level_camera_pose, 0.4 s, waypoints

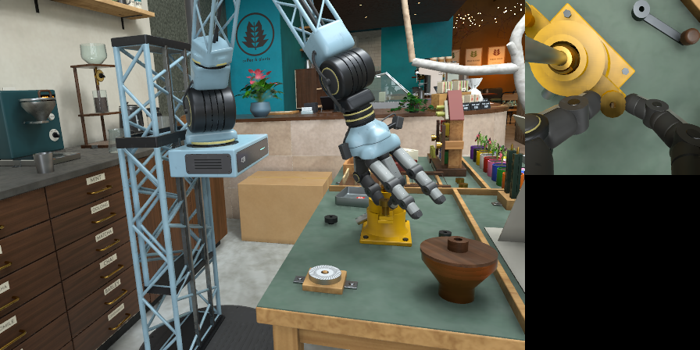R 250 242 812, 30 95 8, 39 -5 -92, 21, tips 0 -23 175, 30 120 161, 0 21 177, -30 120 161. Camera 349, -1 21 98, 100 6 0
R563561453530595508539495408021t500500500i500500500m500500500r500500500

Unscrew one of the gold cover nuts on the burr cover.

R563561453514595528595495470006t500517493i500488509m500472488r500488509
